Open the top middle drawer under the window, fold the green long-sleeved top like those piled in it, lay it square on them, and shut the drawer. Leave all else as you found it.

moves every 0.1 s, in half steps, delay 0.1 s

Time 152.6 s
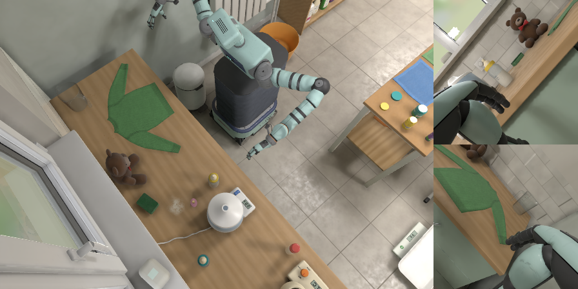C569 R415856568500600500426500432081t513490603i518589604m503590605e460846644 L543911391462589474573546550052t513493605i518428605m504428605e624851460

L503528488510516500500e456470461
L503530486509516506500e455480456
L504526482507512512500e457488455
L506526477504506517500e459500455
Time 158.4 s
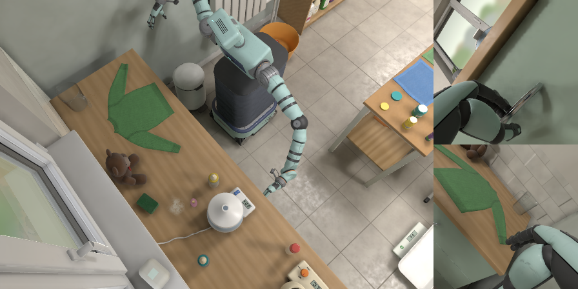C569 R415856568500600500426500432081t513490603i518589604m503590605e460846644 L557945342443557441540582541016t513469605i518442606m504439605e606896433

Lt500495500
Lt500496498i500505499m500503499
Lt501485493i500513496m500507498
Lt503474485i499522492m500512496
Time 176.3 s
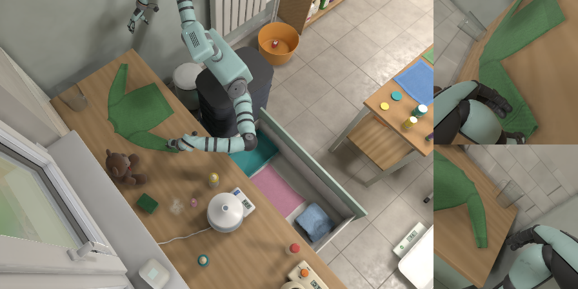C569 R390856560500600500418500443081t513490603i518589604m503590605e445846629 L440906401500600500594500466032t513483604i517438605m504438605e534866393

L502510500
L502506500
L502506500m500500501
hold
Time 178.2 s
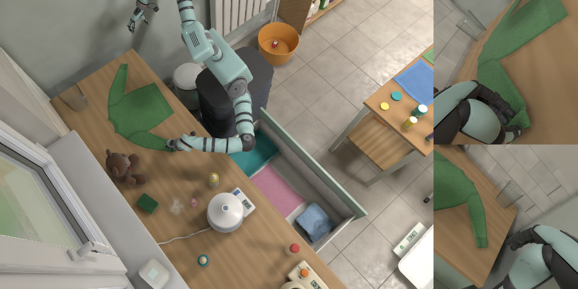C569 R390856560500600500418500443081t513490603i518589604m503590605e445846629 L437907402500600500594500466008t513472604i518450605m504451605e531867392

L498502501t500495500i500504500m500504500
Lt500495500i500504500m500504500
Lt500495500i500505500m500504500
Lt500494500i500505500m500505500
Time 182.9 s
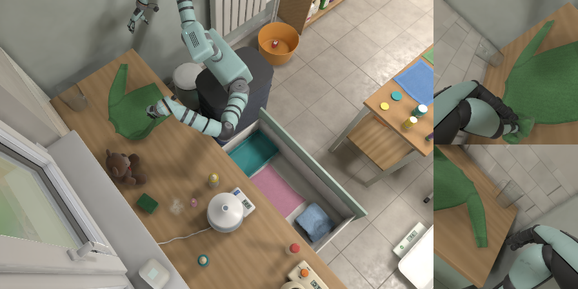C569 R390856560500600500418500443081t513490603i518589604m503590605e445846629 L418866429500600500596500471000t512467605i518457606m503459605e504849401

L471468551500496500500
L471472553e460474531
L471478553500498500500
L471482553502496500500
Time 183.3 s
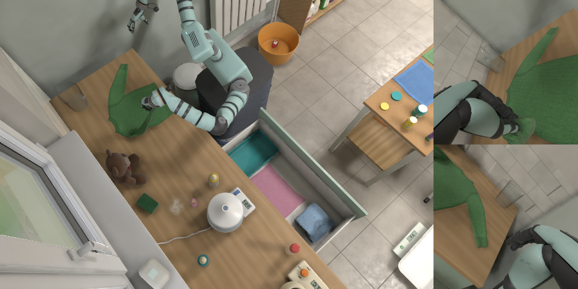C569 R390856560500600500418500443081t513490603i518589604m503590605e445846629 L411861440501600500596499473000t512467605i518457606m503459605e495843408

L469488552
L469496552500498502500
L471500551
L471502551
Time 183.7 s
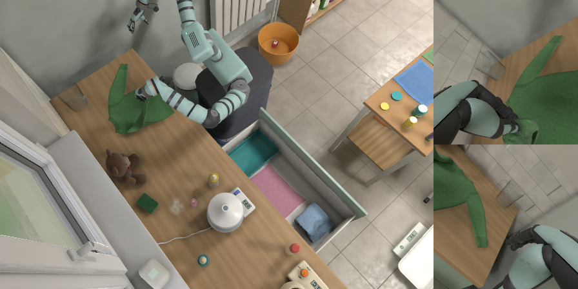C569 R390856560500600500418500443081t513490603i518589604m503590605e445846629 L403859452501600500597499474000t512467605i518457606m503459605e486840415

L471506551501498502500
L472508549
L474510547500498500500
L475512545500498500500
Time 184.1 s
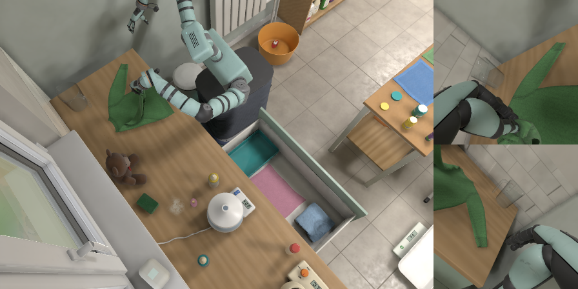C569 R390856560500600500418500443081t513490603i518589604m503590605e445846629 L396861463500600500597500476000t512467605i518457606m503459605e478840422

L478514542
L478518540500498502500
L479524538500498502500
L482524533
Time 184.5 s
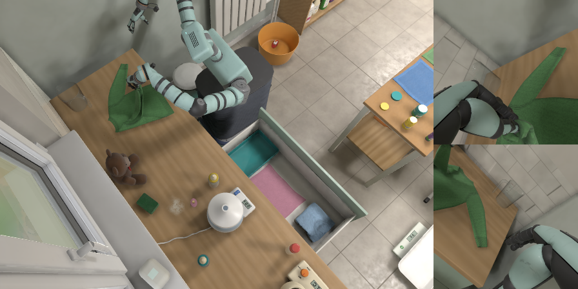C569 R390856560500600500418500443081t513490603i518589604m503590605e445846629 L390865473500600500597500477000t512467605i518457606m503459605e472841429

L491514520
hold
hold
hold
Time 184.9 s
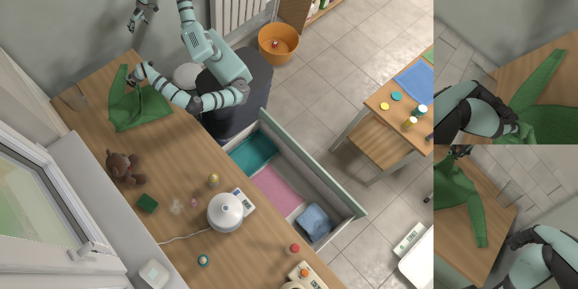C569 R390856560500600500418500443081t513490603i518589604m503590605e445846629 L388869476500600500597500477000t512467605i518457606m503459605e470842430

hold
hold
hold
L505496497
hold
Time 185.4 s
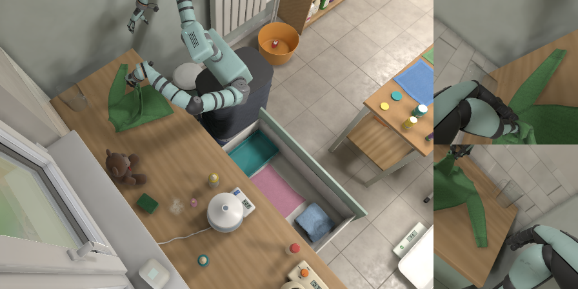C569 R390856560500600500418500443081t513490603i518589604m503590605e445846629 L388868476500600500597500477000t512467605i518457606m503459605e470842430

hold
hold
L489510510500498500500
L475524521500496500500e477508529
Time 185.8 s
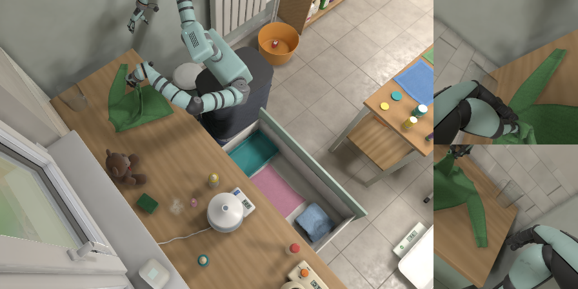C569 R390856560500600500418500443081t513490603i518589604m503590605e445846629 L387869477500600500597500478000t512467605i518457606m503459605e469843431

L470528522500496500500
L473530520500496502500
L475534519
L477534517500496500500
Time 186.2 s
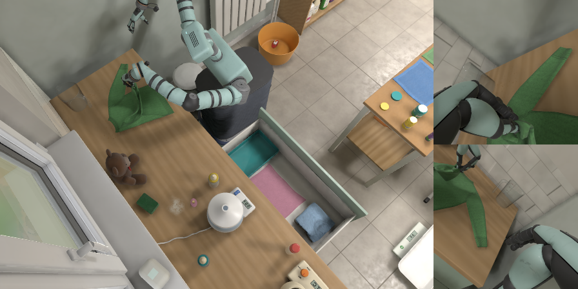C569 R390856560500600500418500443081t513490603i518589604m503590605e445846629 L380877482500600500598500480000t512467605i518457606m503459605e464846437

L482534516500496500500
L484532515500496502500
L485530513501494502500
L487532511
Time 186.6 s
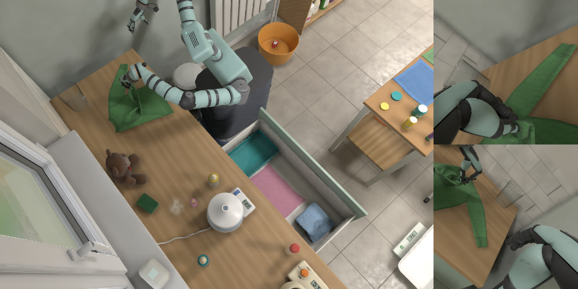C569 R390856560500600500418500443081t513490603i518589604m503590605e445846629 L375885485500600500599500484000t512467605i518457606m503459605e461850441

L487534509500496500500
L489534510500494500500
L491534510
L494532509500496502500
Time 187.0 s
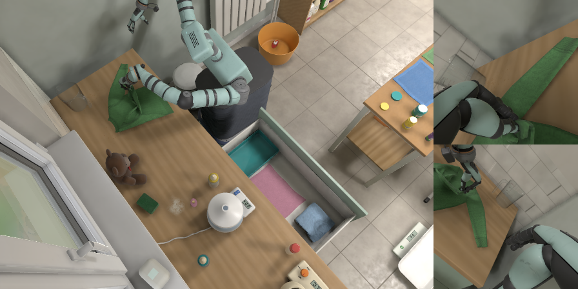C569 R390856560500600500418500443081t513490603i518589604m503590605e445846629 L372893487500600500599500487000t512467605i518457606m503459605e458854444

L497518503
L502504500
L504498499500500500500
hold
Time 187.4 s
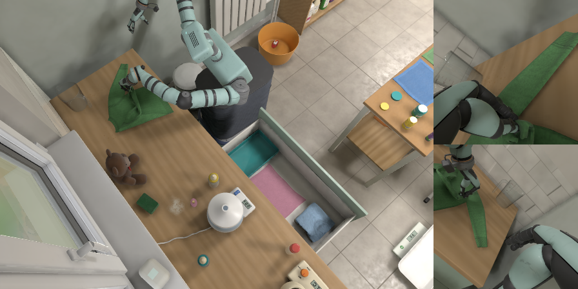C569 R390856560500600500418500443081t513490603i518589604m503590605e445846629 L371896488500600500599500488000t512467605i518457606m503459605e457855444

hold
L518484500500492500500
L537474501500486500500
L546472499500482500500
L548476497500482500500e521460489
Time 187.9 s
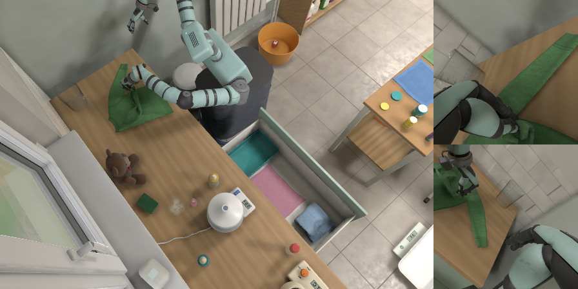C569 R390856560500600500418500443081t513490603i518589604m503590605e445846629 L376893488500600500600500495000t512467605i518457606m503459605e460849442

L548484495500480500500
L547490493500478498500
L547494493500476498500t507459474
L549500491498472500500
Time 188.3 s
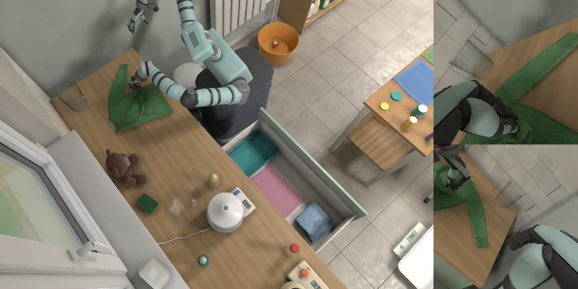C569 R390856560500600500418500443081t513490603i518589604m503590605e445846629 L386891487500600500599500512000t512467605i518457606m502459605e466841439

L549504491498470500500
L546508488500470498500
L544512488500470498500
L543512485500472500500
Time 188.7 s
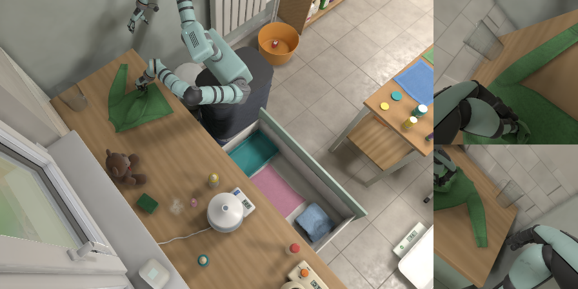C569 R390856560500600500418500443081t513490603i518589604m503590605e445846629 L396893485500600500594500534000t512467605i518457606m502459605e471834440

L538514487500474500500
L531514489500478498500
L525516490499482498500
L521518491498486500500
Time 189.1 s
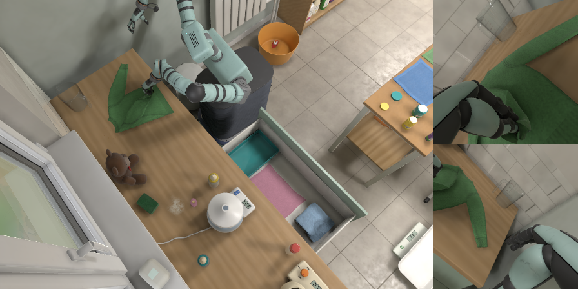C569 R390856560500600500418500443081t513490603i518589604m503590605e445846629 L403897482500600500586500551000t512467605i518457606m502459605e473830441

L518518492500486500500
L519520490500486500500
L519520490500488500500
L517520490500488500500
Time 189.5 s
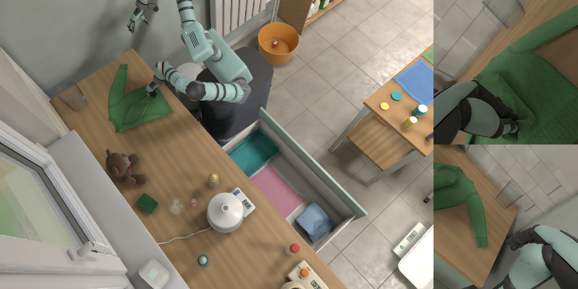C569 R390856560500600500418500443081t513490603i518589604m503590605e445846628 L407902480500600500580500559000t512466605i518457606m502459605e473829442

L510512494500492500500
hold
hold
hold
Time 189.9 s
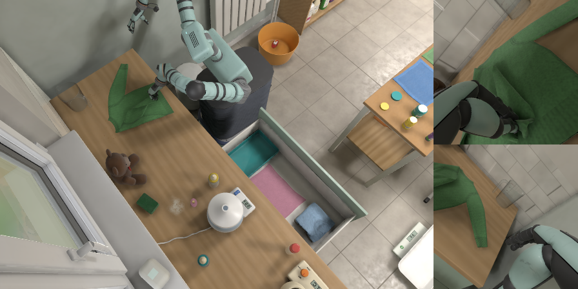C569 R390856560500600500418500443081t513490603i518589604m503590605e445846629 L408904479500600500578500563000t512466605i518457606m502459605e473829443

hold
L504498499t506463478i497524486m502510493
L504500499t503481491i499508496m501500498
L502500500t501504498i499492499m500488500
Lt501513499i499484500m501486500
Lt501515500i499485499m501485501
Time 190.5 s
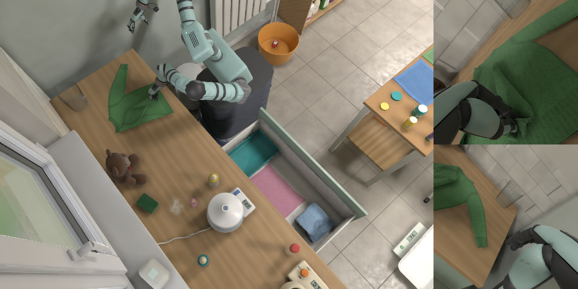C569 R390856560500600500418500443081t513490603i518589604m503590605e445846629 L408905479500600500578500563002t512467604i518453605m503452605e473829443

Li500491500m501492501
Lt500504500i500498500m500498500
L502494499i500501500
L505478497500504500500
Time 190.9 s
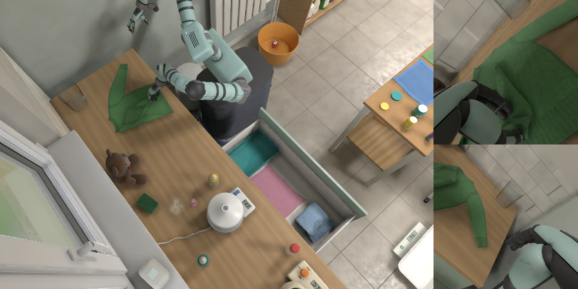C569 R390856560500600500418500443081t513490603i518589604m503590605e445846629 L408905479500600500578500563025t513480604i518441605m504442605e473829443

L507460498500510500500
L509452496500514500500
L510454494500516500500
L511466490500526500500
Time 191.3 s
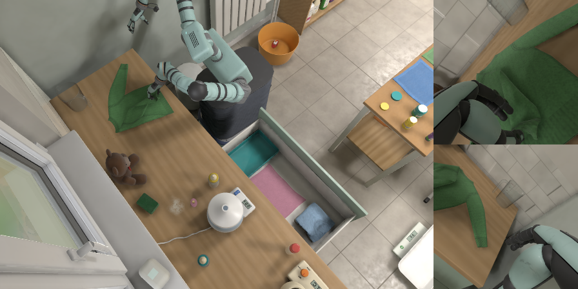C569 R390856560500600500418500443081t513490603i518589604m503590605e445846629 L409897478500600500583500556024t513479604i518442605m503442605e477827439

L511478488500534500500
L514484483500536500500
L517484479500538500500
L520486476500538500500
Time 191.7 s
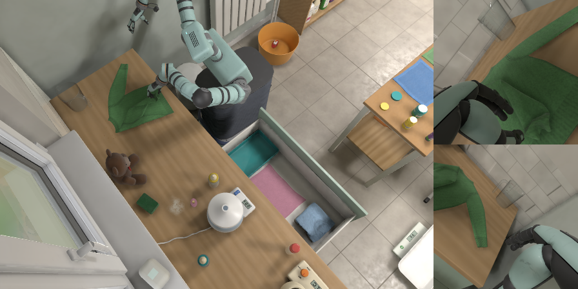C569 R390856560500600500418500443081t513490603i518589604m503590605e445846629 L412893475500600500594500534024t513479604i518442605m503442605e483830427

L521488474502536500500
L521488472502536500500
L521490472500538500500
L521492472500538500500
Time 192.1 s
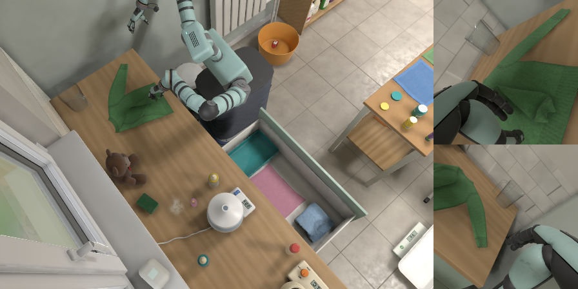C569 R390856560500600500418500443081t513490603i518589604m503590605e445846629 L416890470500600500600500506024t513479604i518442605m503442605e490837415

L521492474500538498500
L521494474500536498500
L518496476500536500500
L518498478500538502500
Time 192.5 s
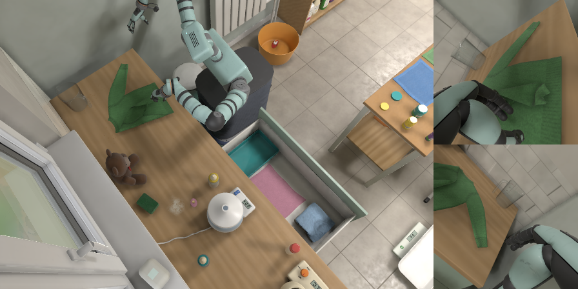C569 R390856560500600500418500443081t513490603i518589604m503590605e445846629 L420889464500600500597500477024t513479604i518442605m503442605e497844406

L518502476501538502500
L516504475503538503500
L516506475501538502500
L518510476501538502500
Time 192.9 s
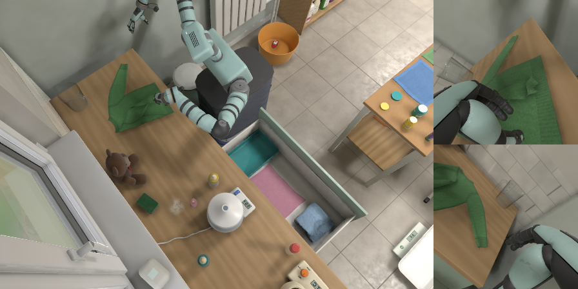C569 R390856560500600500418500443081t513490603i518589604m503590605e445846629 L423890459498600502587502450024t513479604i518442605m503442605e502852400

L518512476501538502500
L516516477501536502500e510534486
L513518480501536502500e500530492
L510518486501538502500e493530494
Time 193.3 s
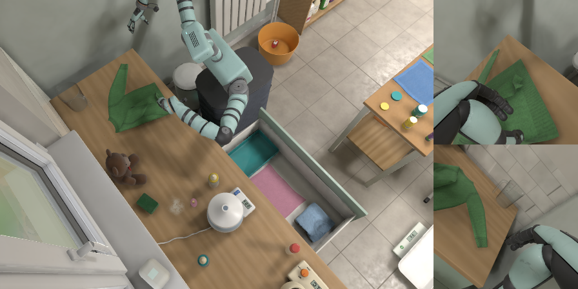C569 R390856560500600500418500443081t513490603i518589604m503590605e445846629 L426894454497600504569505428024t513479604i518442605m503442605e505860397

L508522492501536502500
L505524495501526502500
L502524499502514500500
L504522501
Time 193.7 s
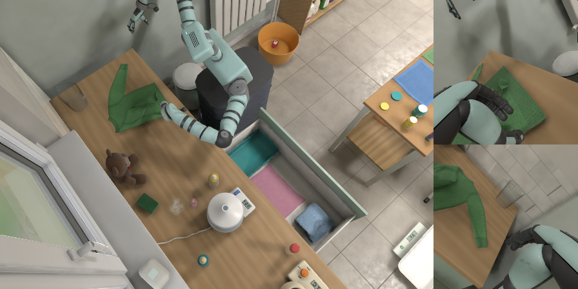C569 R390856560500600500418500443081t513490603i518589604m503590605e445846629 L427899452496600506551507414024t513479604i518442605m503442605e503866396

L504522501
L502524500
L502522500
L502512500
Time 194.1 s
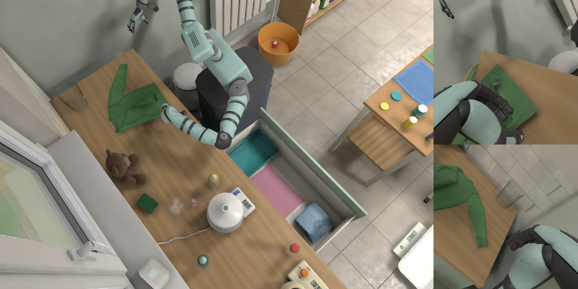C569 R390856560500600500418500443081t513490603i518589604m503590605e445846629 L427905452497600506550507414024t513479604i518442605m503442605e503869396

L502502499
hold
hold
L502498500t500499500i500502500m500502500
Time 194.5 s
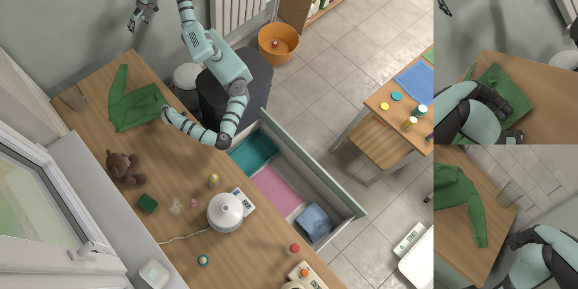C569 R390856560500600500418500443081t513490603i518589604m503590605e445846629 L427906452497600506550507414024t513479604i518442605m503442605e503869396

L502500500t500497500i500504500m500505500
Li500504500
Lt500497500i500504500m500505500
Lt500497500i500504500m500505500
Li500504500m500505500
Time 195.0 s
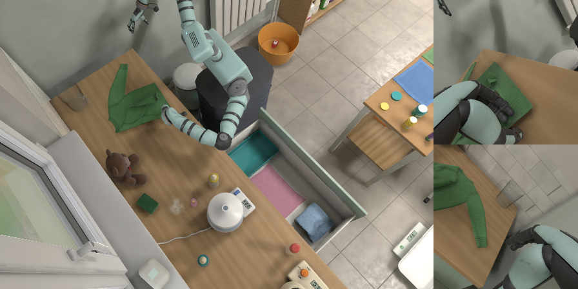C569 R390856560500600500418500443081t513490603i518589604m503590605e445846629 L427907452497600506550507414016t513476604i518447605m503448605e503869395

Lt500497500i500505500m500505500
Lt500497500i500505500m500505500
Lt500497500i500505500m500505500
Lt500497501i500505500m500505500
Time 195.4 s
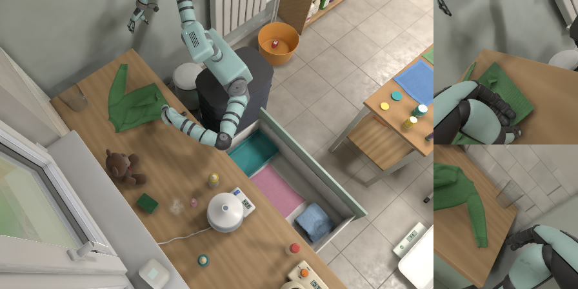C569 R390856560500600500418500443081t513490603i518589604m503590605e445846629 L427907452497600506550507414007t513473604i518452605m503454605e503869395

Lt500497501i500505500m500505500
Lt500496500i500506499m500506500
Lt500494500i500506499
Lt500493499
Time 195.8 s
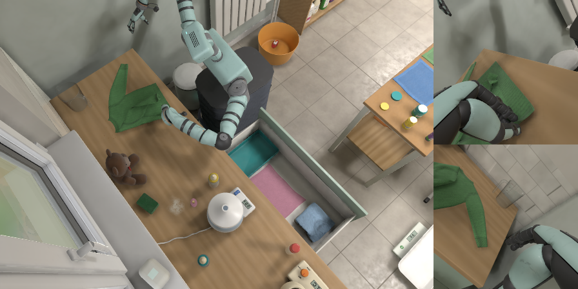C569 R390856560500600500418500443081t513490603i518589604m503590605e445846629 L427907452497600506550507414000t513471605i518458606m503459606e503869396

Lt500492499
Lt501487496i499508497m501505497
L502498500t503472487i497518491m501510494
L501490502496500499500t505461477i496526485m502515491
L501482504494500499500t506459474i495527483m501515490
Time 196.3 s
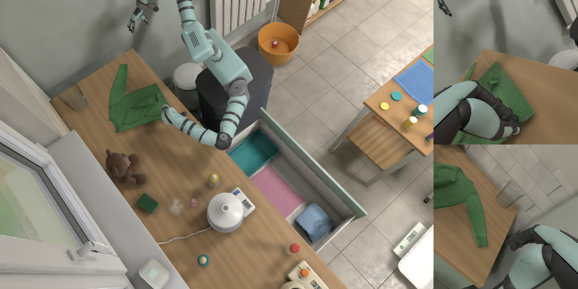C569 R390856560500600500418500443081t513490603i518589604m503590605e445846629 L427906452497600506550507414000t513469605i518459605m504461606e503868396

L499478506495500497500t506460475m501514491
L498478508495500497500
L495480511491500496500
L492482515487500493500
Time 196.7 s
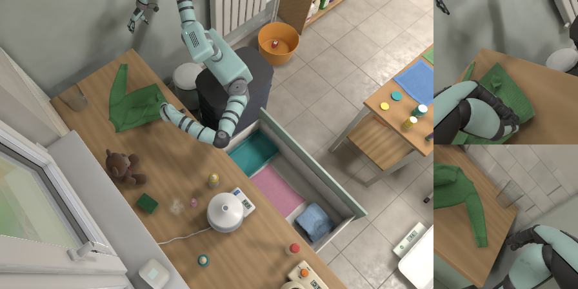C569 R390856560500600500418500443081t513490603i518589604m503590605e445846629 L426902453499600501550501413000t513467605i519459605m504463605e499864398

L491486520485500492500
L492488523485500492500
L491490522485500492500
L490494524483500492500
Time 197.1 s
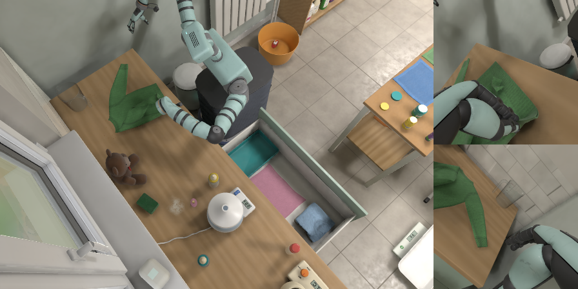C569 R390856560500600500418500443081t513490603i518589604m503590605e445846629 L424900457506599490550488414000t513467605i519459605m504463605e491859403

L490498524483500492500
L492502523483500492500
L492506523483498492500
L493510521483500492500
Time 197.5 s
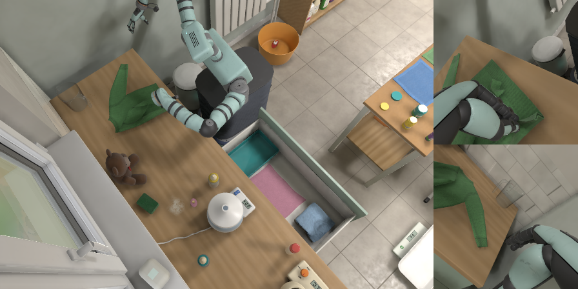C569 R390856560500600500418500443081t513490603i518589604m503590605e445846629 L421900462513597477548474416000t513467605i519458605m504463605e483854409

L491512519485500492500
L494512515487500493500
L498506508
L501500502498500500500
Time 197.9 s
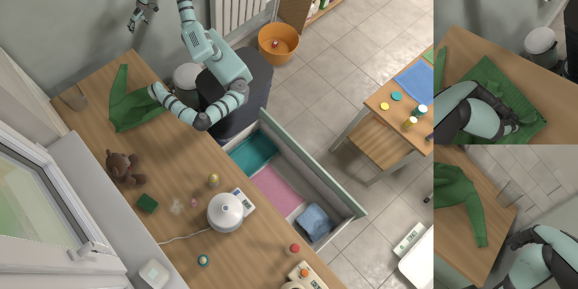C569 R390856560500600500418500443081t513490603i518589604m503590605e445846629 L420903466519593468546463420000t513467605i519458606m504463605e478853415

hold
hold
hold
hold
hold
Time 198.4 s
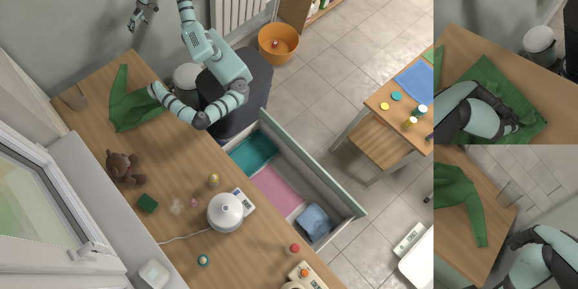C569 R390856560500600500418500443081t513490603i518589604m503590605e445846629 L419904466519593467546462420000t513467605i519458605m504463605e477853415

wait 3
Lt506462476
hold
L504500501498500500500
L504504501
L502504500497500497500
L502504500
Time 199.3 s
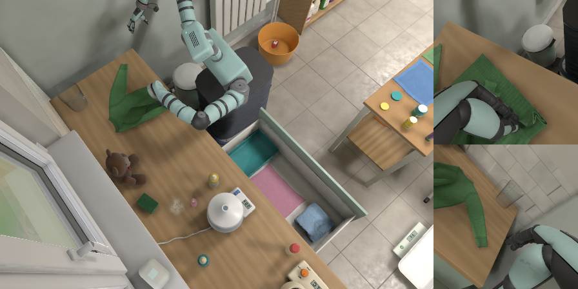C569 R390856560500600500418500443081t513490603i518589604m503590605e445846629 L420905466520592466546460420000t513467605i519458605m504463605e477853416

L502502500
hold
L504498499498500500500
hold
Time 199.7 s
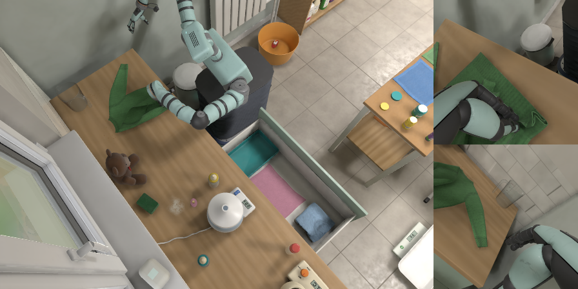C569 R390856560500600500418500443081t513490603i518589604m503590605e445846629 L420905466520591465546459421000t513467605i519458605m504463605e476853416

Rt500501500i500499500m500499500 L502498500500500500500
R488500489500494500500t500506501i500494501m500493500e464508496 Lt505468481i496522487m501508493
R468502472500484500500t500511501i500489501m500488500e431512488 Lt502486493i498506496m500495499
R454506462500478500500t500515501i500486501m500488500e422512481 L502498499t500506499i500488500m500484500
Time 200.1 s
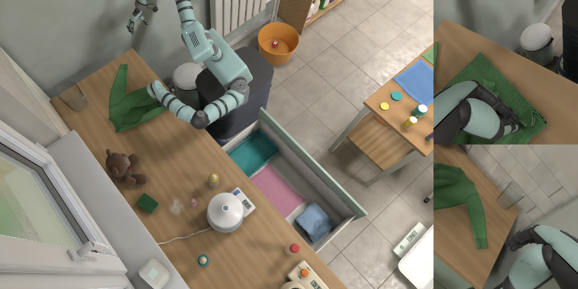C569 R386856557501600500421500438074t513496604i518582605m503583605e438847627 L420905466520591465546459421000t513465604i519457606m503461605e476853416

R452510460500478500500t500513500i500488500m500488500e425514478 Lt500513501i499486500
R455512463500478502500t500511500i500489500m500488500 Lt500515501i499486499m500484500
R457514463500476502500t500512500i500490500m500488500 Lt500509501i499493500m500492500
R459518464500476502500t500505500i500496500m500493500 L501492504502500500500t500503500i500496500m500497500
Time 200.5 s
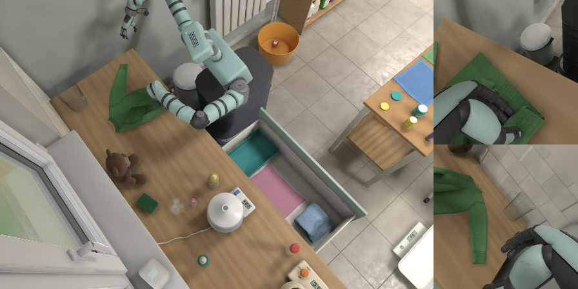C569 R375860549501600500434501425044t513511605i518567606m503568605e424850622 L420905466520591465546459421022t513478604i517443605m503443605e476853416

R460522462500474502500t500504500i500495500m500495500 L498490508m500500501
R459524464500474502500t500503500i500496500m500496500 L496488509503500503500i500500501
R461528466500472502500t500501500i500499500m500499500 L498484508505500503500i500501500
R465532467500470502500t501511498i500492498m500496499 L501474502509498506500e507494496
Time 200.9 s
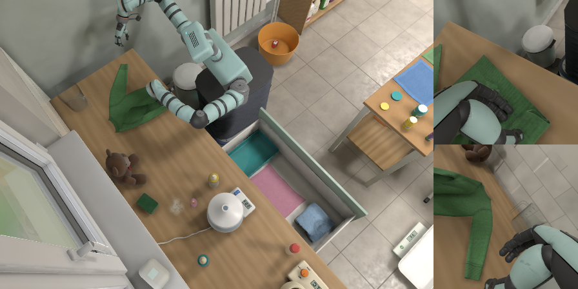C569 R366866541500600500451500413035t513515605i518563606m504562605e412854616 L418903468519593467546462420023t513478604i518442605m503443606e476852417

R469536468500470502500t500502500i500499500m500499500 L503464497512496509500i500501500
R474538471500470500500 L504458493516494510500
R477540476500470500500 L506456491518492510500
R482542481500474502500i500501500 L508454485518488510500
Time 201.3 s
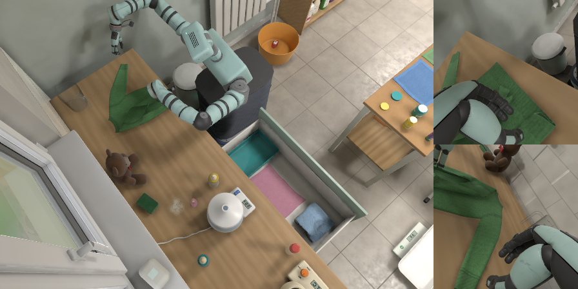C569 R359875534500600500472500404031t513518605i518561606m504561605e405859610 L418895467513597479552475419023t513478604i517443605m503443606e481851412

R487544485500480502500 L509452480516482512500
R493544486500484500500 L516454467514476511500
R497546487500488500500 L523456454512474511500
R498546489500492502500 L528462445510476509500
